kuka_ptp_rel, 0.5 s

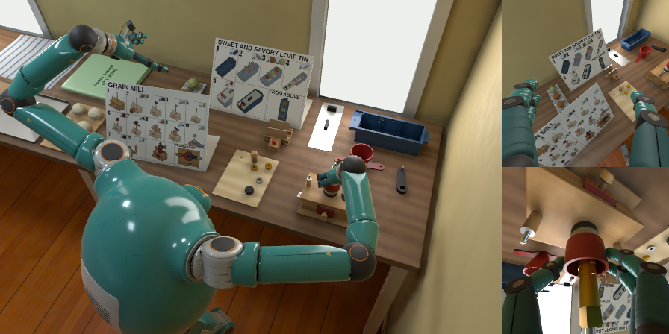R joints 81 70 -63 95 -83 60 79, 569 -202 140, 28 40 -87, -79 61 3, 53, tips 0 -35 145, 12 35 146, -12 34 146. L joints 95 131 -30 122 -62 75 -74, 341 366 512, 79 -7 -61, -22 -96 -18, 126, tips 0 75 145, 12 -74 147, -12 -74 147. Torso joints 463. Base. Camera -245 -669 1338, 43 46 -77, 69 -72 -4

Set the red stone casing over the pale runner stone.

R: PTP_REL {A1 -2.49, A2 -1.15, A3 -0.91, A4 -0.53, A5 -1.83, A6 -2.68, A7 -0.54}
R: GRIP(38.4)
